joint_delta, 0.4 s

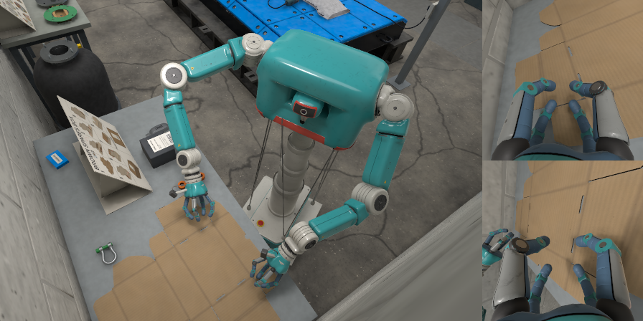R joints 75 50 -104 88 44 -6 -111, 575 -154 912, 51 56 -66, -68 -21 -70, 55, tips 0 -34 123, 34 0 123, 0 34 123, -34 0 123. L joints 40 18 -30 71 26 -47 127, 661 137 906, 70 -30 -64, -10 -94 33, 32, tips 0 23 123, 23 0 123, 0 -23 123, -23 0 123. Torso joints 528. Base. Camera 965 198 1953, -53 -28 -80, -52 85 5

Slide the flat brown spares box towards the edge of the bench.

R520456452462525505510501t500500499i500500500m500501500r499500500 L544461496368517570464501t500500499i500500500m500500500r500500500 B500500500
